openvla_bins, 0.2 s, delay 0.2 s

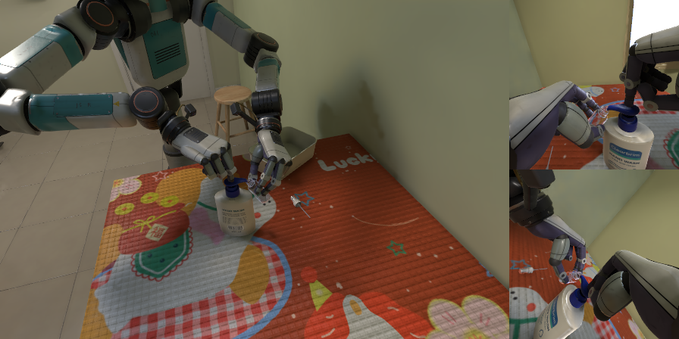R -56 20 594, 38 82 43, 78 -2 -63, 0, tips 21 45 80, 18 50 119, 6 37 87, -9 31 78, -19 32 71. L 6 39 625, -36 92 12, -53 -31 79, 21, tips 15 -29 121, 24 -65 122, 5 -66 122, -8 -29 64, -17 -31 56. Camera 1319, -6 -77 -64

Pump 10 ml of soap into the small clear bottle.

128 123 124 128 128 128 0 128 128 128 128 128 128 128 128 128 128 128 128 128 128 128 128 128 128 128 128 128 16 128 128 128 128 128 128 128 128 128 128 128 128 128 128 128
